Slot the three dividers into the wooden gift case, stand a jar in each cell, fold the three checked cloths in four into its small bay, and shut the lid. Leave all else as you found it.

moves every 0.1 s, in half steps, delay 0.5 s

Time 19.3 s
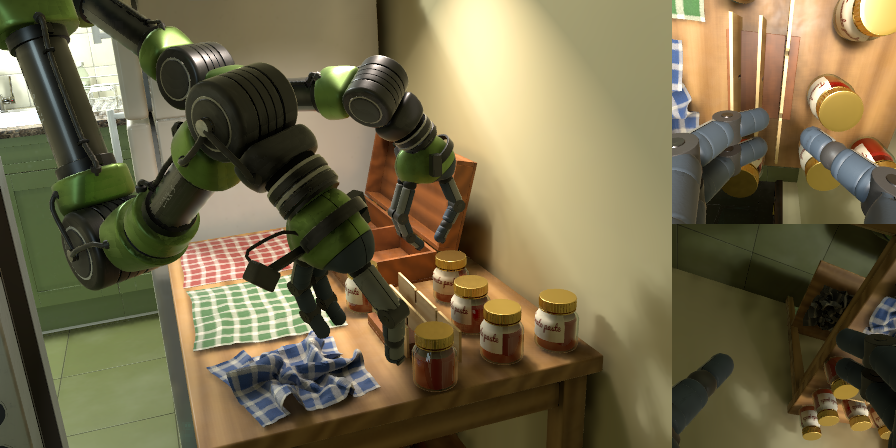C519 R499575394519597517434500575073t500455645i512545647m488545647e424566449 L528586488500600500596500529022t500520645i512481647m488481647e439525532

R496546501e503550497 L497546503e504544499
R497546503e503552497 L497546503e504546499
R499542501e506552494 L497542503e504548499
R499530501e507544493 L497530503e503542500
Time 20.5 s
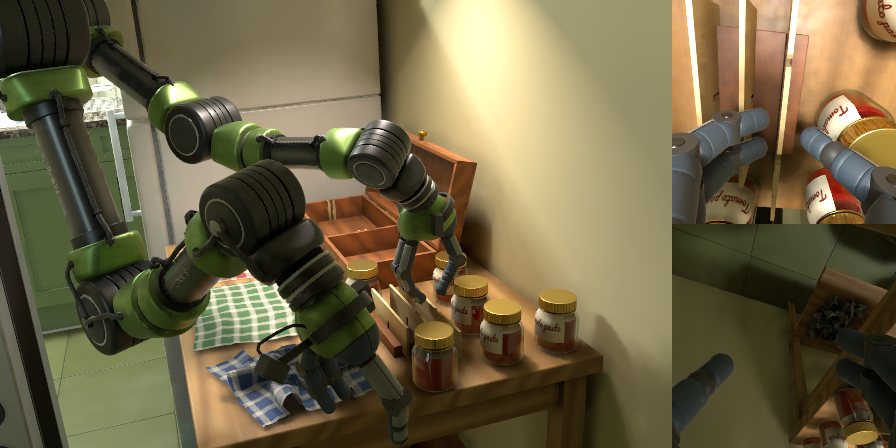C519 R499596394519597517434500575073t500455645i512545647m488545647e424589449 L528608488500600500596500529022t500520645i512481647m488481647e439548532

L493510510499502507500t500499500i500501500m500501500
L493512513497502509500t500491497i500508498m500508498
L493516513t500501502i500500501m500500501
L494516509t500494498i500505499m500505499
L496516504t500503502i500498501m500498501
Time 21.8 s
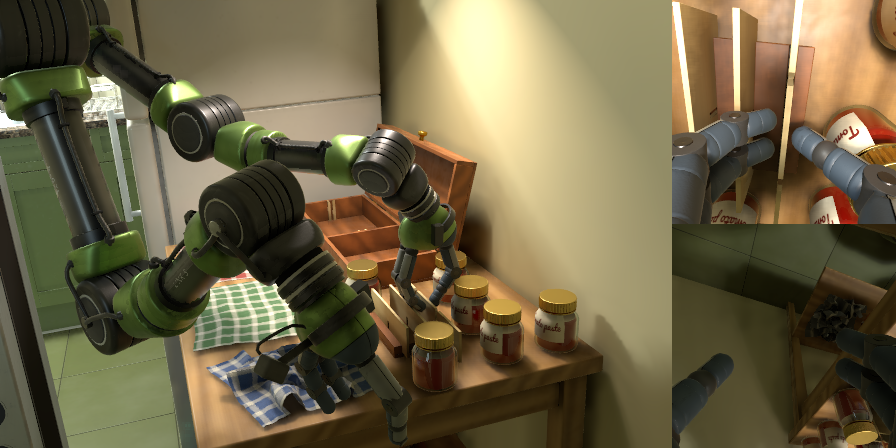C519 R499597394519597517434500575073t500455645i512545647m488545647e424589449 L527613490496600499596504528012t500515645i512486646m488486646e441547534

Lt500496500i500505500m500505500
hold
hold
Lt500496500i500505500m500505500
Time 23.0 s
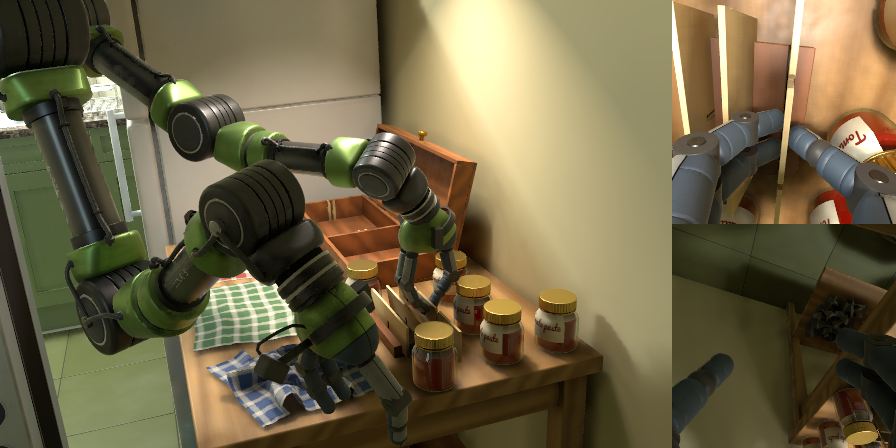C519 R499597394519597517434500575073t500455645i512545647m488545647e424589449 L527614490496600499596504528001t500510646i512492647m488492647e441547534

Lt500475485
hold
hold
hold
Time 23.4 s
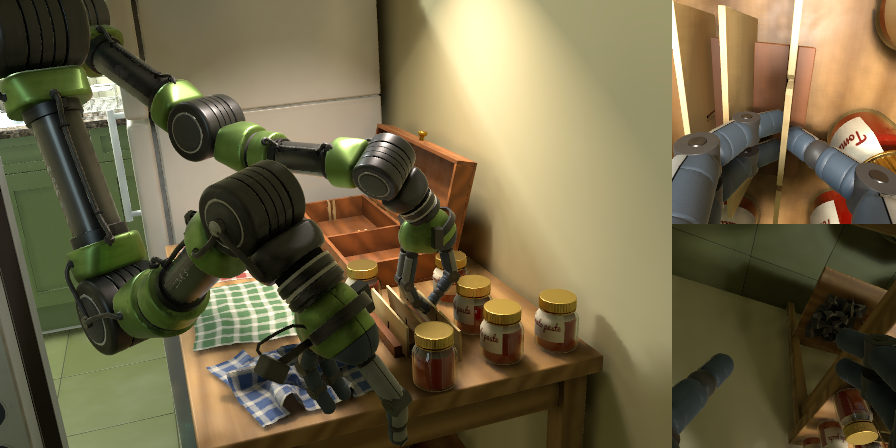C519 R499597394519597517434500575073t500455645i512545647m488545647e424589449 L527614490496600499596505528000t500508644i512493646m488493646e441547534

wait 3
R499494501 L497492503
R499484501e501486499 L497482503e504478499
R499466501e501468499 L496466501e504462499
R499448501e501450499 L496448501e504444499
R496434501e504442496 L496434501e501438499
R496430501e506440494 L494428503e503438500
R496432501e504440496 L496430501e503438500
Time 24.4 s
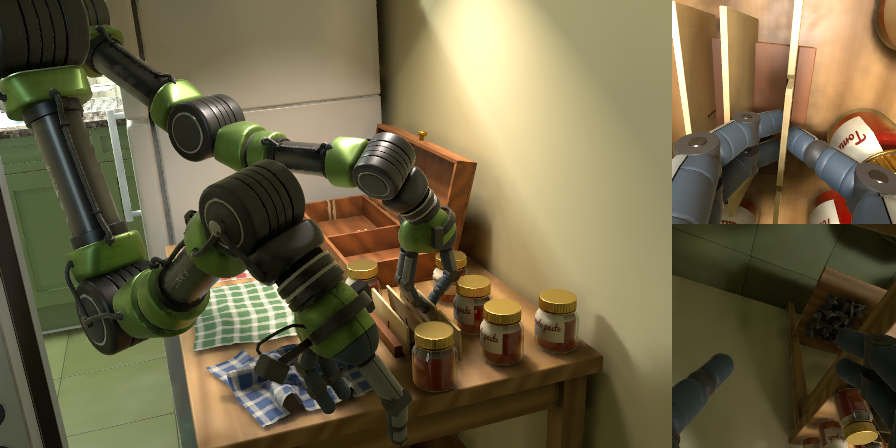C519 R499596394519597517434500575073t500455645i512545647m488545647e424589449 L527614490496600499596504528000t500508644i512493646m488493646e441547534

R499436501e504442496 L497436503e504436499
R499442501e501444499 L497442503e504436499
R499442501e501444499 L497444503e504436499
R499442501e501444499 L496442501e504438499
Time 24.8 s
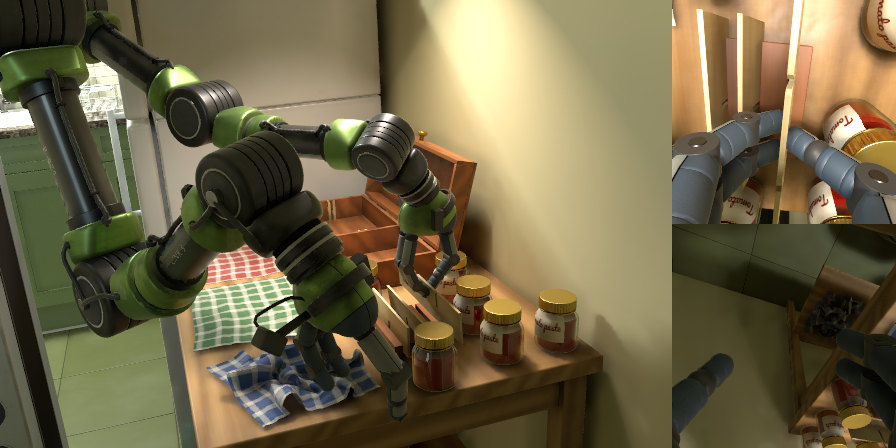C519 R499588394519597517434500575073t500455645i512545647m488545647e424582449 L527606490496600499596504528000t500508644i512493646m488493646e441541534

R497446500e500444500 L496446501e504436499
R497454500e497446503 L496454501e506434497
R496472501e497462503 Le506450497
hold
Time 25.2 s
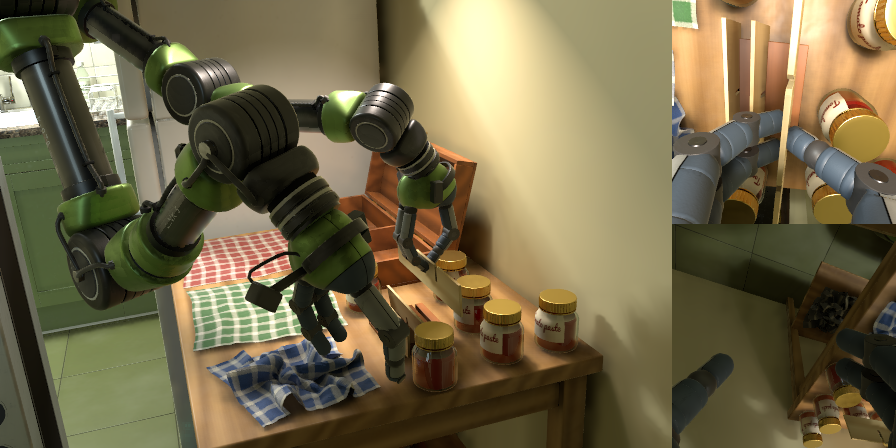C519 R499578394519597517434500575073t500455645i512545647m488545647e425573448 L527595490496600499596504528000t500508644i512493646m488493646e441532534

R497496503
L497494503
L497494503
hold
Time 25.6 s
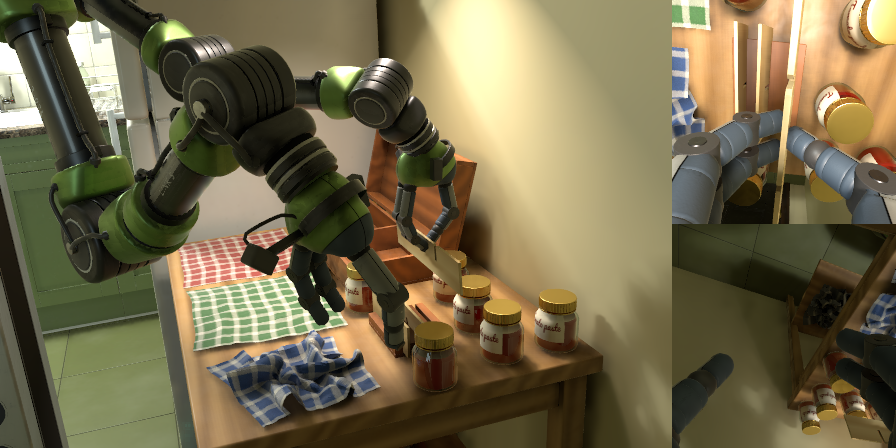C519 R499570394519597517434500575073t500455645i512545647m488545647e424563448 L527587490496600499596505528000t500508644i512493646m488493646e441523534

hold
B498502500
B493511500
B485523500
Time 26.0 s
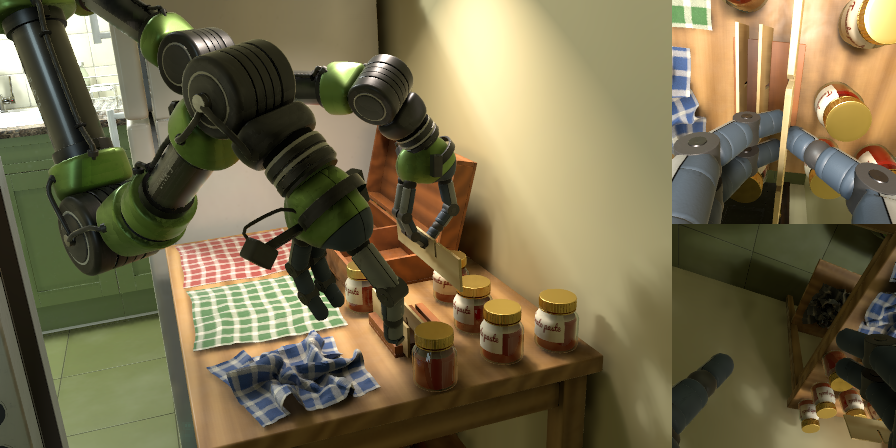C519 R499569394519597517434500575073t500455645i512545647m488545647e424561449 L527587490496600499596504528000t500508644i512493646m488493646e441520533

B479532500
B480529501
B488518501
hold
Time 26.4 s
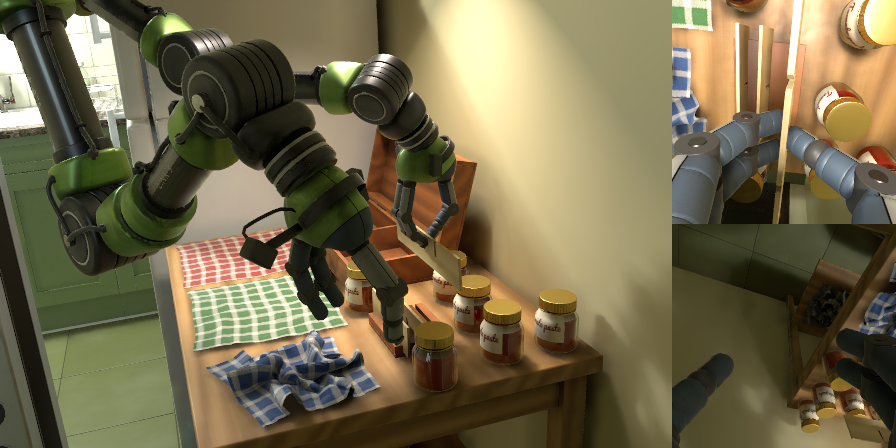C519 R499569394519597517434500575073t500455645i512545647m488545647e424561449 L527587490496600499596505528000t500508644i512493646m488493646e440520534

hold
hold
hold
hold
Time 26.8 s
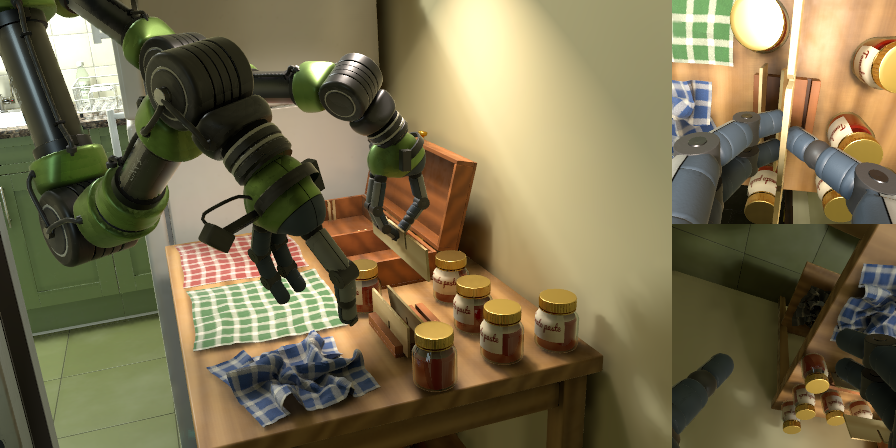C519 R487568405520597516434501575073t500455645i512544647m488545647e414561458 L516586501496600498596504528000t500508644i512493646m488493646e430521543

hold
hold
hold
hold
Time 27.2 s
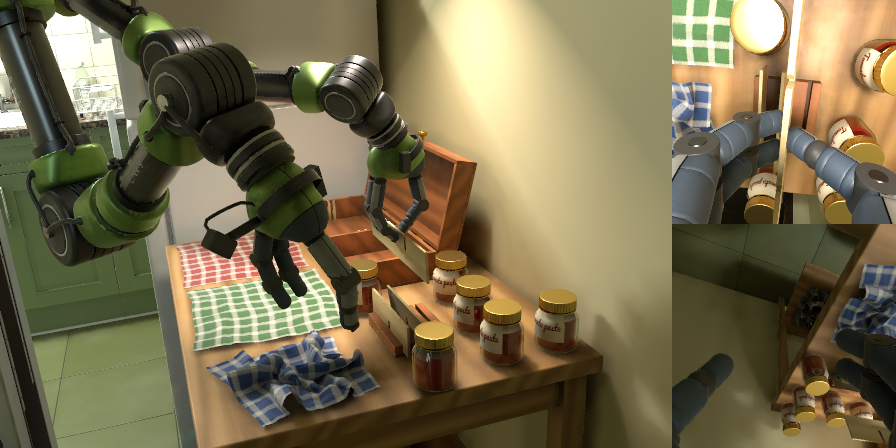C519 R490570403519597517434499575073t500455645i512544647m488545647e413561458 L518588499495600499596505528000t500508644i512493646m488493646e430519543

Lt500476486i500522487m500522488
hold
hold
L492496511
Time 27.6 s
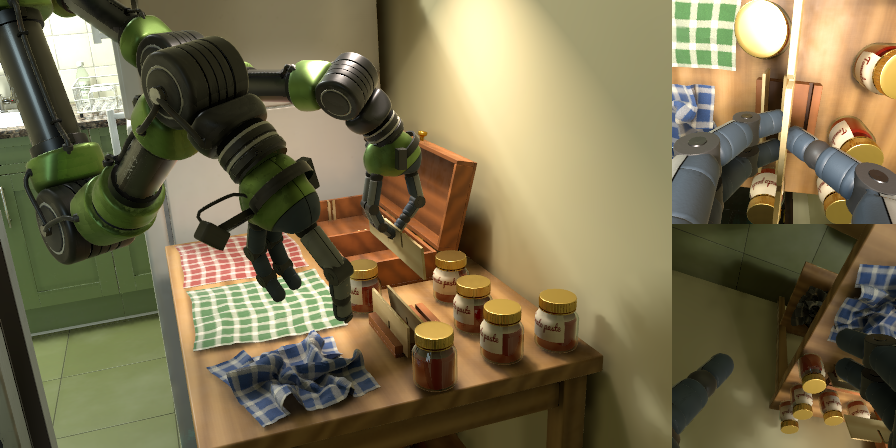C519 R488568405520597517434501575073t500455645i512544647m488544647e413561459 L516586501496600498596504528000t500508644i512493646m488493646e429521544

L492498520
L492500534
L489500548
L487502568
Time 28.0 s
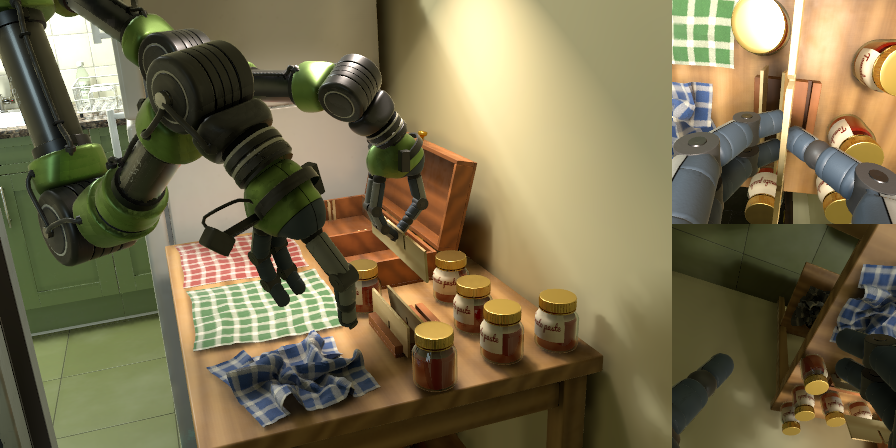C519 R489569404519597517434500575073t500455645i512544647m488544647e413561459 L517587500496600499596504528000t500508644i512494646m488494646e430520543

L483502584500500503500
L480502595
L480502601
L479504602
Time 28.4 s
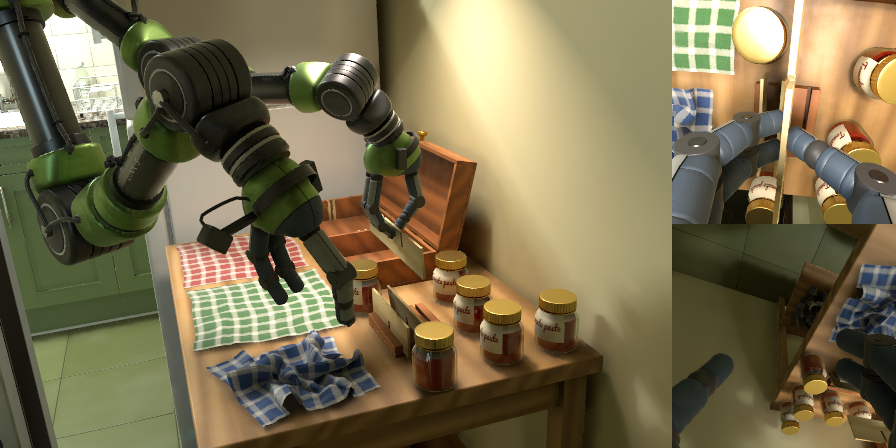C519 R488569404519597517434500575073t500455645i512544647m488544647e413561459 L516587503496600499596504528000t500508644i512494646m488494646e429523545

L480504603500500503500
L480504603
L480504603
L480504603
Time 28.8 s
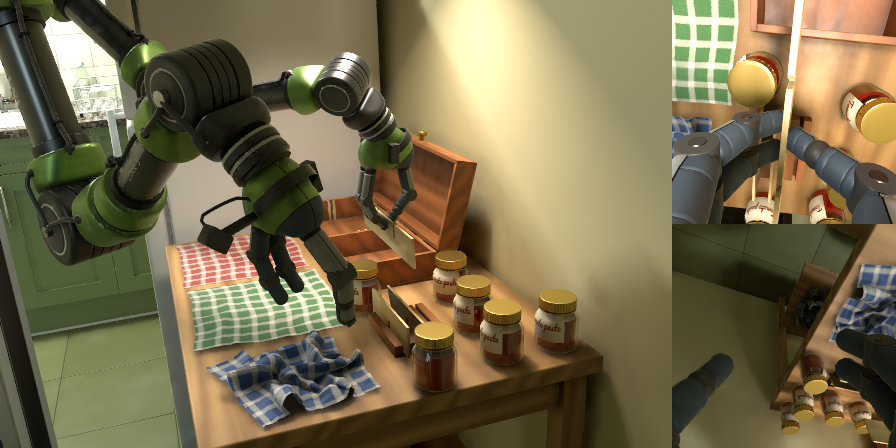C519 R489569404519597517434500575073t500455645i512544647m488544647e413561459 L514587516495600499596505528000t500508644i512494646m488494646e424534553

L480504603500500503500
L480504603
L480504603
L480504603
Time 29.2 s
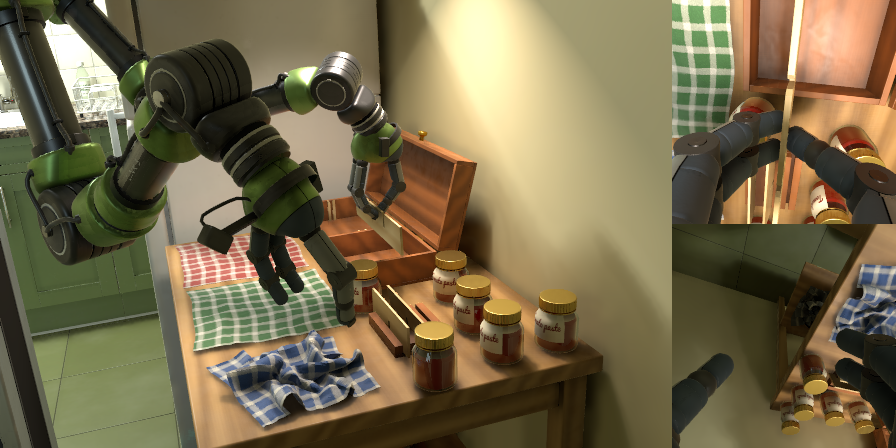C519 R489569404519597517434500575073t500455645i512544647m488544647e413561458 L511588533494600498596506528000t500508644i512494646m488494646e419543562

L480504603499500501500
L479504602500500503500
L480504603
L479504602
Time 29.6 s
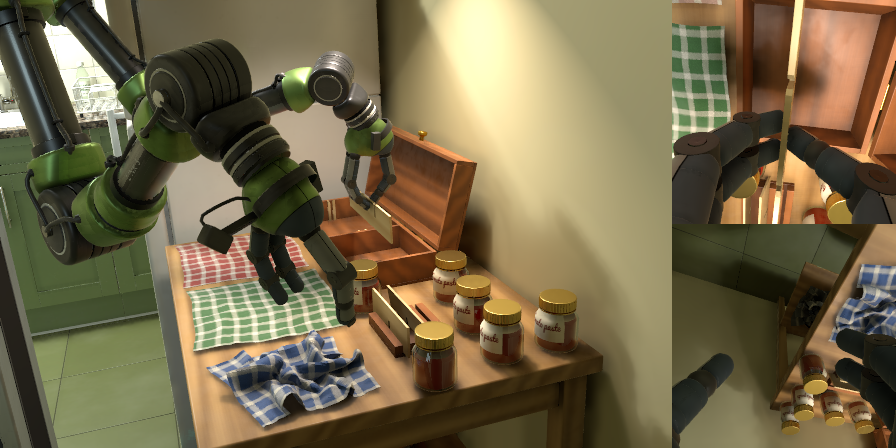C519 R488569404519597517434500575073t500455645i512544647m488544647e413561458 L508589550493600498596508528000t500508644i512494646m488494646e415549571

L480506601500500503500
L479508596
L480510592
L478514585
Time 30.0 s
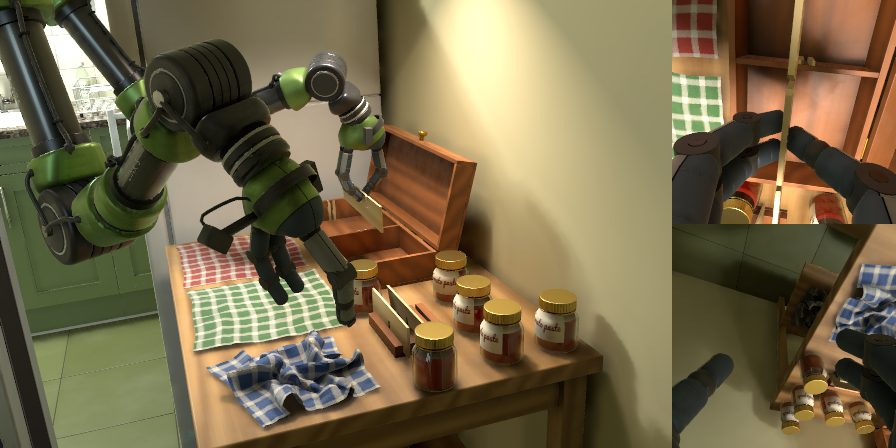C519 R489569404519597517434500575073t500455645i512544647m488544647e413561458 L505590566492600498596509528000t500508644i512494646m488494646e411553578

L478516579
L480518572
L480522567
L482522558
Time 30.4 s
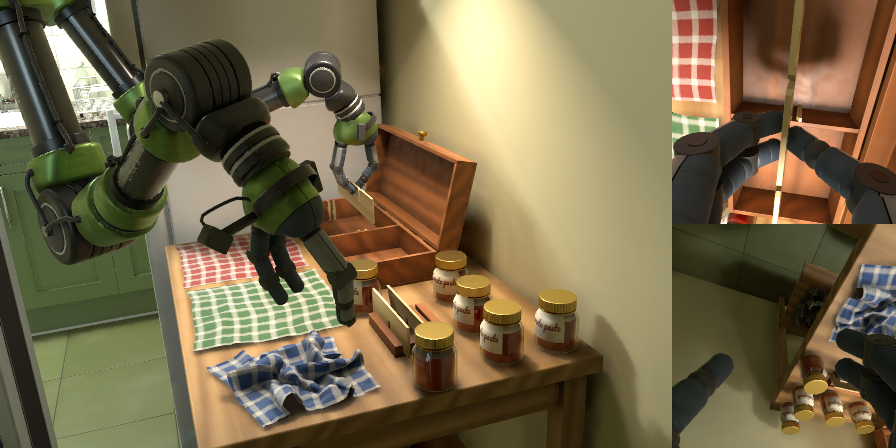C519 R489569404519597517434500575073t500455645i512544647m488544647e413561458 L502591583490600498596510528000t500508644i512494646m488494646e407555584

L484524548
L488522536
L490520524
L493514513
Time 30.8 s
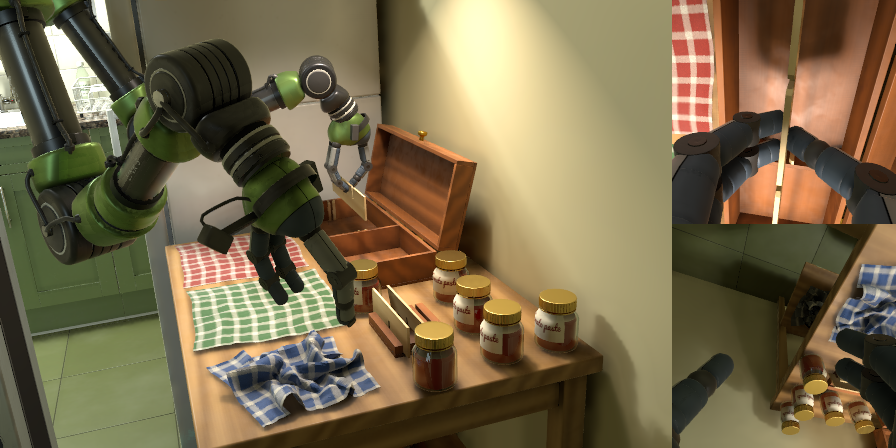C519 R489569404519597517434500575073t500455645i512544647m488544647e413561458 L499594595490599498596510528000t500508644i512494646m488494646e404557589

L496510507
hold
hold
hold
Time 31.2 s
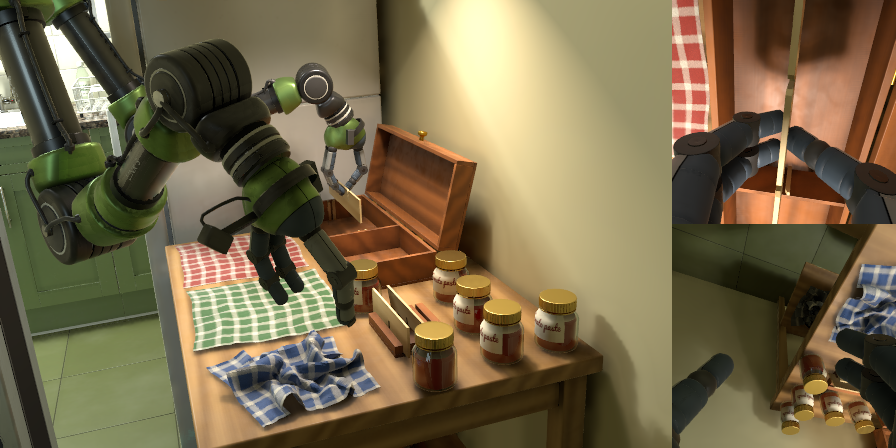C519 R489569404519597517434500575073t500455645i512544647m488544647e413561458 L497598603490599498596510528000t500508644i512494646m488494646e401558592

hold
Lt500476487i500522487m500523487
hold
L499500499
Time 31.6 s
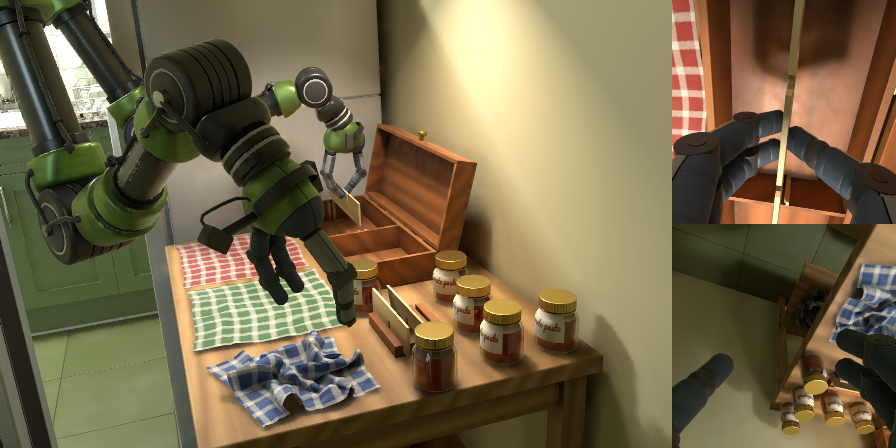C519 R489569404519597517434500575073t500455645i512544647m488544647e413561458 L497600604490599498596510528000t500508644i512494646m488494646e401558592

hold
hold
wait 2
L499500501
hold
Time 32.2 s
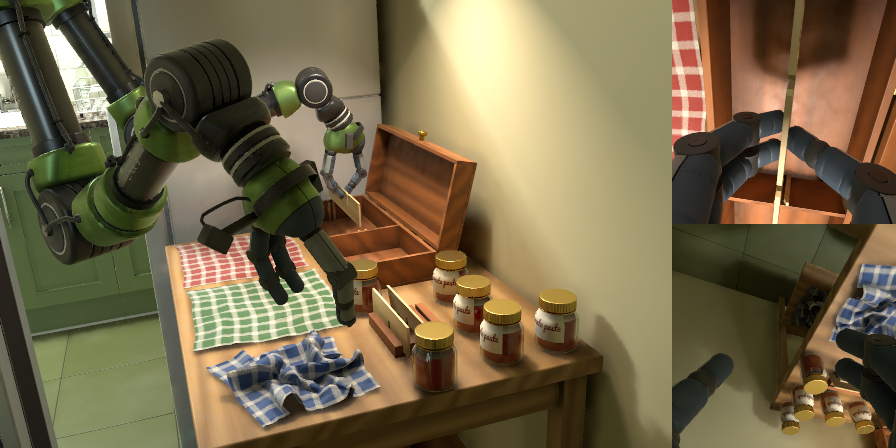C519 R489569404519597517434500575073t500455645i512544647m488544647e413561458 L497600604490599498596510528000t500508644i512494646m488494646e401558592

L500504500
L501506499
L501508499
L500510500
L499512501
L499514501
L496514501
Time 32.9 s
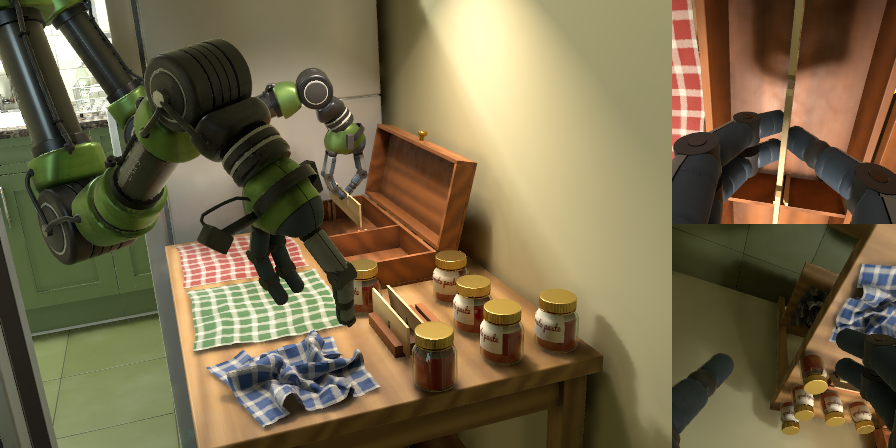C519 R489569404519597517434500575073t500455645i512544647m488544647e413561458 L497601604490599498596510528000t500508644i512494646m488494646e401558592

L496514501
L496512501
L499510501
hold
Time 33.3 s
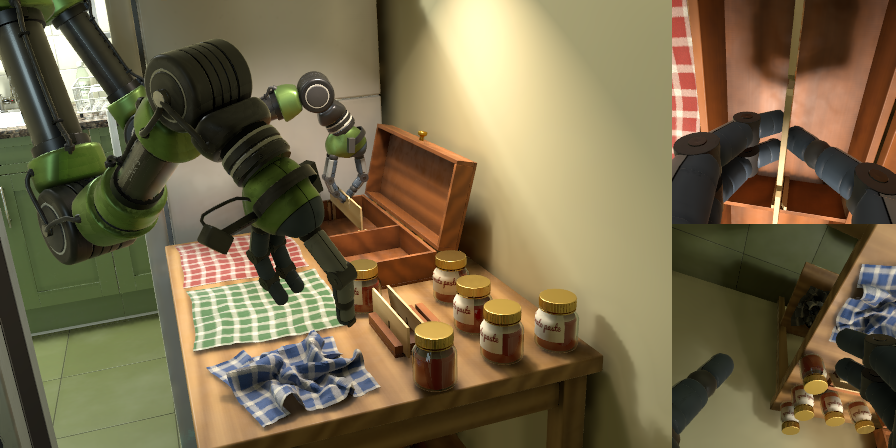C519 R489569404519597517434500575073t500455645i512544647m488544647e413561458 L498603603490599498596510528000t500508644i512494646m488494646e401558592

hold
hold
hold
L496502501
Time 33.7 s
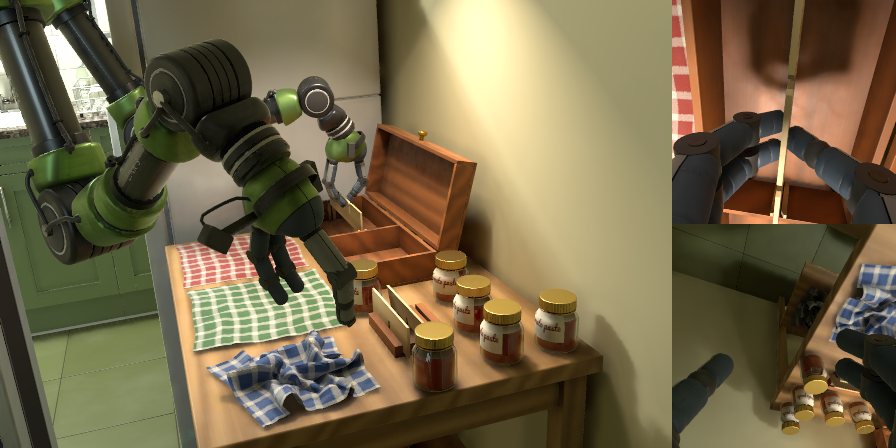C519 R489569404519597517434500575073t500455645i512544647m488544647e413561458 L497605603490599498596510528000t500508644i512494646m488494646e400559592

L496506501
L496512501
L499516501
L499520501
L499520501
L499520501
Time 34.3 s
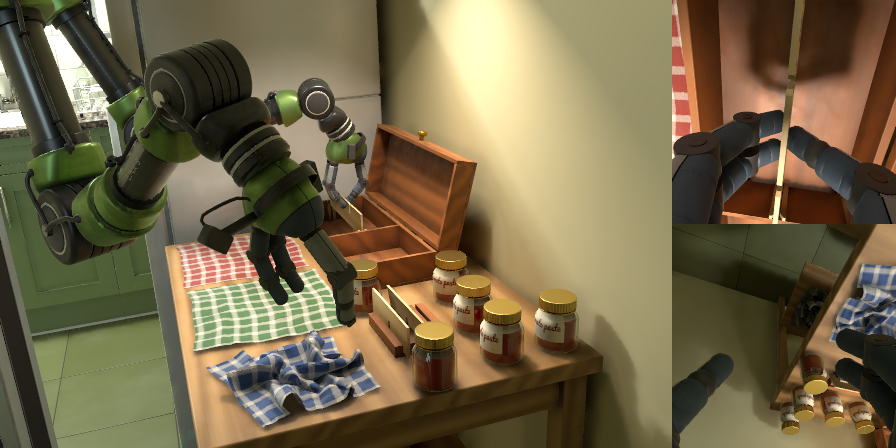C519 R489569404519597517434500575073t500455645i512544647m488544647e413561458 L498606603490599498596510528000t500508644i512494646m488494646e400559592

L497520500
L497520500
L497518500
L499514501
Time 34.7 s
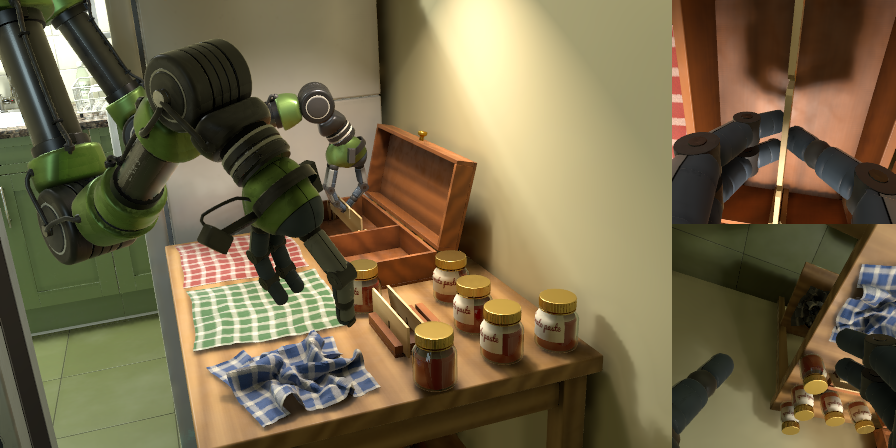C519 R489569404519597517434500575073t500455645i512544647m488544647e413561458 L497608603490599498596510528000t500508644i512494646m488494646e400559592

L499512501
L499510501
L497510503
L496508501
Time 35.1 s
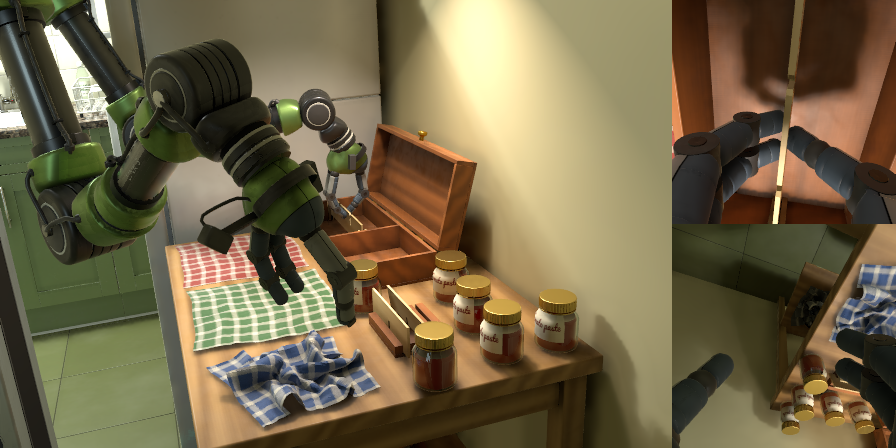C519 R489569404519597517434500575073t500455645i512544647m488544647e413561458 L497612603490599498596510528000t500508644i512494646m488494646e400559592

L496506501
hold
hold
L496502501
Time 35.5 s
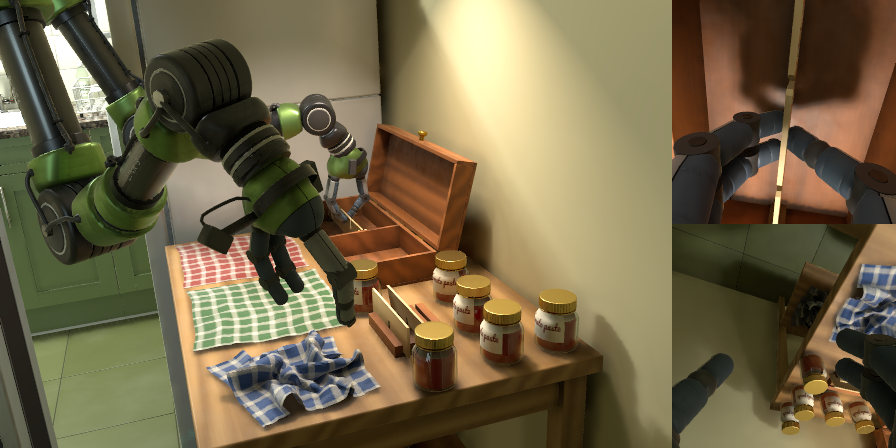C519 R489569404519597517434500575073t500455645i512544647m488544647e413561458 L498614603490599498596510528000t500508644i512494646m488494646e400559592

R499498501 L496500501t500482491i500517491m500518491
Lt500494497i500506497m500506497
Lt500501500i500499500m500499500
Lt500502500i500498500m500498500
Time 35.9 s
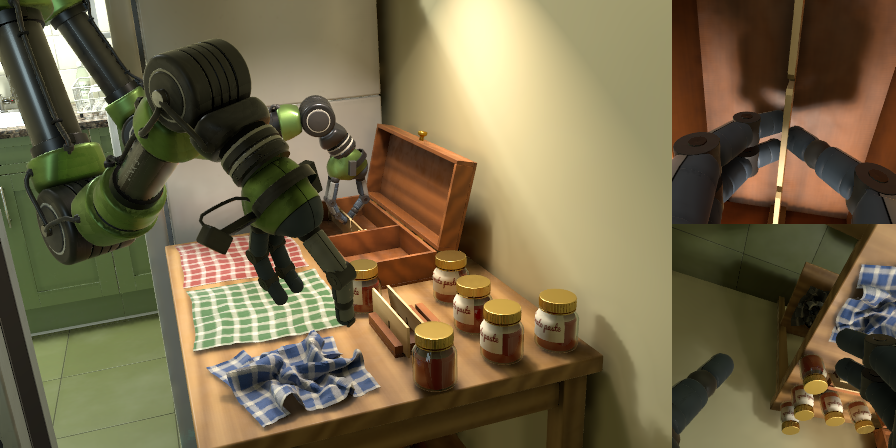C519 R488569404519597517434500575073t500455645i512544647m488544647e413561458 L498615603491600498596510528000t500508644i512494646m488494646e400559592

Lt500503500i500497500m500497500
Lt500503500i500497500m500497500
L499498501
Li500497500m500497500
L499496501i500497500m500497500
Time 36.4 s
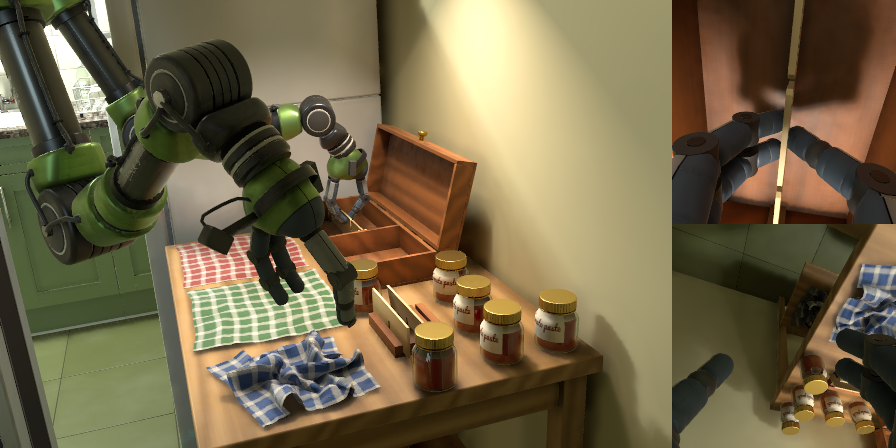C519 R489569404519597517434500575073t500455645i512544647m488544647e413561458 L498615603490600498596510528000t500510644i512493646m488493646e400559592

L497488500t500501501
L497476500t500502501
L499462501m500499501
L499454501i500499500
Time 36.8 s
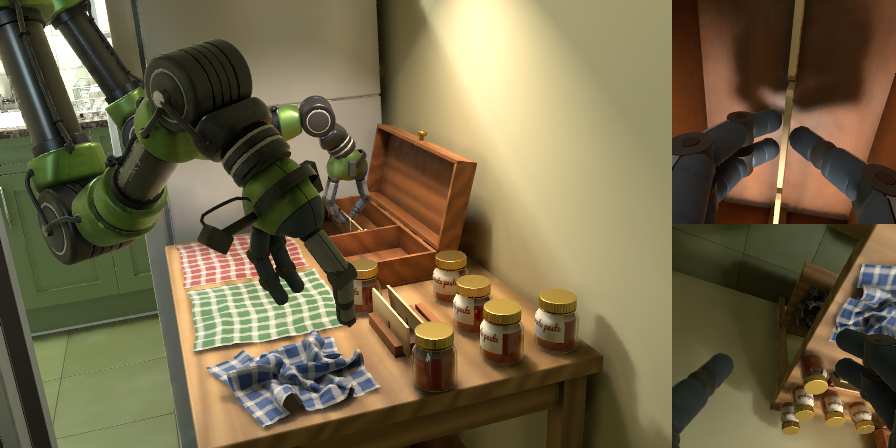C519 R489569404519597517434500575073t500455645i512544647m488544647e413561458 L497615603490599498596510528006t500513644i512489646m488490646e400559592

L499454501m500499500
L499460501
L497472500
hold
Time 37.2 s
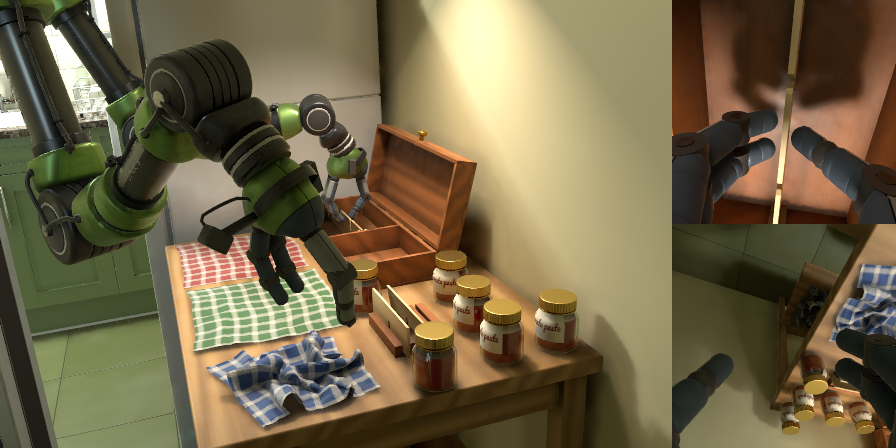C519 R489569404519597517434500575073t500455645i512544647m488544647e413561458 L497613603490599498596510528010t500514645i512487646m488487646e400559592

hold
L497498503
hold
hold
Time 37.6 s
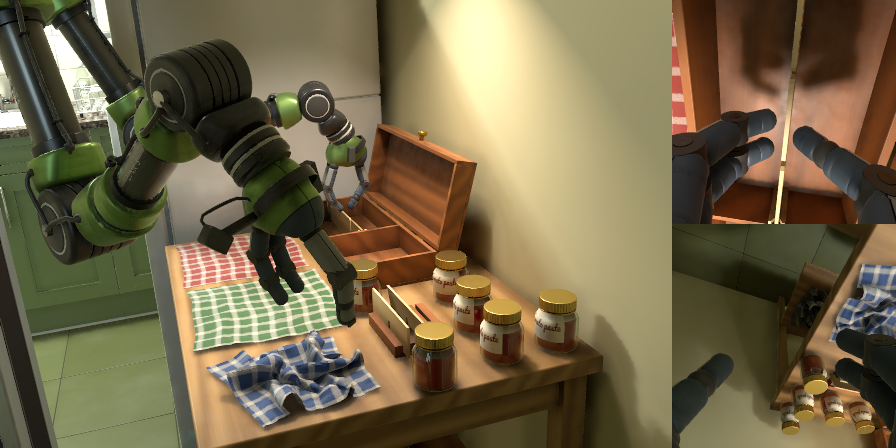C519 R489569404519597517434500575073t500455645i512544647m488544647e413561458 L498606603490600498596510528012t500515645i512486646m488486646e400559592

hold
hold
hold
L500496492
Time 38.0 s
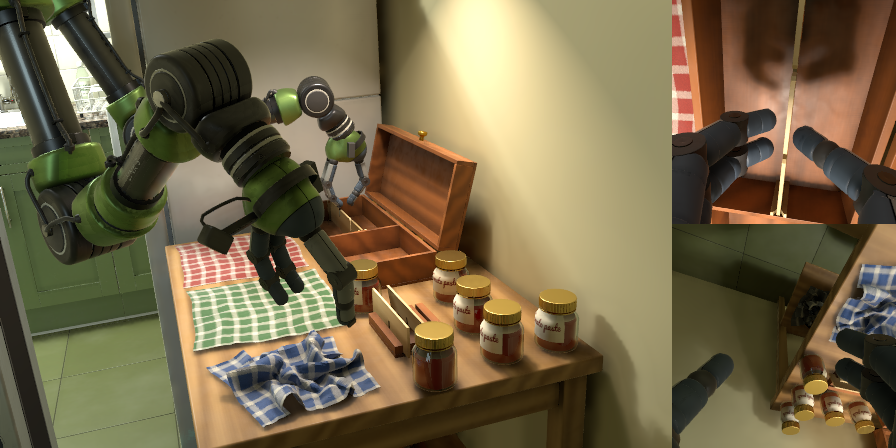C519 R489569404519597517434500575073t500455645i512544647m488544647e413561458 L497605603490599498596510528012t500515645i512486646m488486646e400559592

L500492480
L502482460
L504476442
L506468422
L506462408
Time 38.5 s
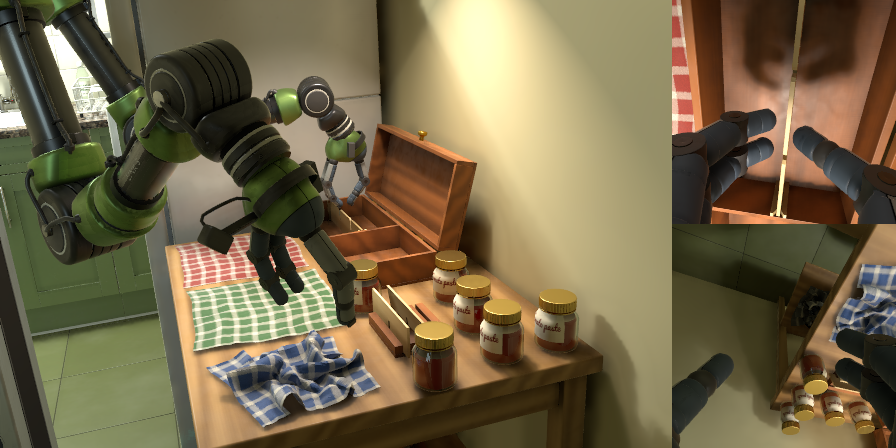C519 R489569404519597517434500575073t500455645i512544647m488544647e413561458 L497605603490599498596510528012t500515645i512486646m488486646e400559592

L507460398
L509462394
L509470391497500500500
L510476390496500499500
